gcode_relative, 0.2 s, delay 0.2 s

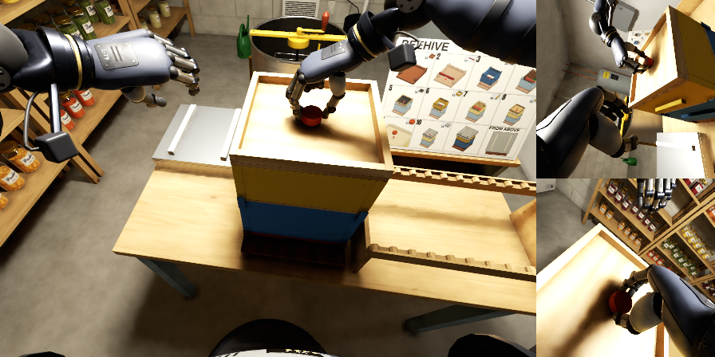R 523 -105 376, 4 1 -100, 17 98 2, 34, tips 15 23 124, 24 72 126, 6 71 125, -10 43 56, -22 42 51. L 490 140 444, 57 -10 -82, -25 92 -29, 40, tips 15 -19 124, 21 -75 125, 4 -74 126, -12 -75 122, -27 -77 109. Base. Camera 123 -3 702, 59 -2 -81, -4 -100 0

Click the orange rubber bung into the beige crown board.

T1 G91 G1 X0.8 Y0.2 Z-5.0 A0.0 B0.0 C0.0 S18.7
T2 G91 G1 X0.0 Y0.0 Z0.0 A0.0 B0.0 C0.0 S40.8
